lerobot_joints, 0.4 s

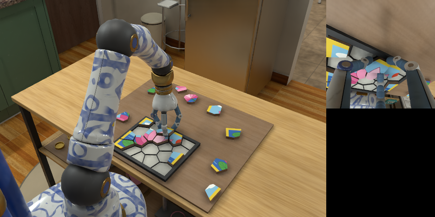R joints -18 34 -3 101 -8 54 110, 477 69 37, -11 -16 -98, 2 -99 16, 39, tips 0 -29 146, 21 12 147, -26 14 147. Torso joints 505. Base. Camera -217 -460 828, 62 48 -62, 61 -80 -2
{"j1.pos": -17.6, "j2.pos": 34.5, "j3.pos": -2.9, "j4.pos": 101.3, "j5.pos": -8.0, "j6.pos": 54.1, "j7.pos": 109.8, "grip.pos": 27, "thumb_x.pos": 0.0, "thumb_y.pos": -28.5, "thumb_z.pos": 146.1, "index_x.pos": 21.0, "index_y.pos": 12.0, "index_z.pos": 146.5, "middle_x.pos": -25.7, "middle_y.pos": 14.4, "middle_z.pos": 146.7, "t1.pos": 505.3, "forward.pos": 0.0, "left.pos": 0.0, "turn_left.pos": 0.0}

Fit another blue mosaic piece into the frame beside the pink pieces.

{"j1.pos": -17.6, "j2.pos": 32.9, "j3.pos": -2.9, "j4.pos": 100.8, "j5.pos": -7.8, "j6.pos": 56.1, "j7.pos": 109.4, "grip.pos": 32, "thumb_x.pos": 0.0, "thumb_y.pos": -32.7, "thumb_z.pos": 146.2, "index_x.pos": 24.2, "index_y.pos": 14.3, "index_z.pos": 146.8, "middle_x.pos": -28.1, "middle_y.pos": 15.5, "middle_z.pos": 146.8, "t1.pos": 505.3, "forward.pos": -0.1, "left.pos": 0.0, "turn_left.pos": 0.0}
